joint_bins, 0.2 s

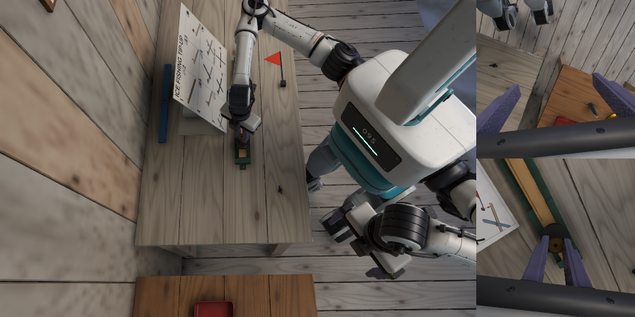R joints 109 67 -109 122 -85 85 -151, 375 -293 78, 0 0 -100, -41 91 0, 24. L joints -25 140 57 105 138 -94 52, 360 200 321, 0 0 -100, 0 100 0, 128. Torso joints 319. Base. Camera 610 148 1074, -17 -35 -92, -86 51 -4

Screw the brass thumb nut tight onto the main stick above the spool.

126 128 127 128 126 126 128 0 128 128 128 128 128 128 128 255 128 128 128 128
